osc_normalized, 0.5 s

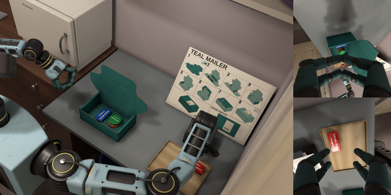R 486 -479 108, -1 1 -100, -98 20 1, 56, tips 19 -36 131, 19 36 131, -19 36 131, -19 -36 131. L 442 104 168, 28 -58 -77, 94 0 34, 0, tips 19 6 108, 19 -7 109, -19 -7 109, -19 6 108. Base. Camera -191 -603 1139, 59 32 -74, 55 -83 9

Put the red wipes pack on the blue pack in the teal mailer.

[0.008, -0.093, -0.083, 0.004, 0.000, 0.137, -0.02, 0.000, 0.000, 0.000, 0.000, 0.000, 0.000, 0.000, 0.000, 0.000, 0.000, 0.000, 0.000, 0.000, -0.002, 0.000, 0.000, 0.000, 0.000, 1.00, 0.000, 0.000, 0.000, 0.000, 0.000, 0.000, 0.000, 0.000, 0.000, 0.000, 0.000, 0.000, 0.000, 0.000, 0.000]
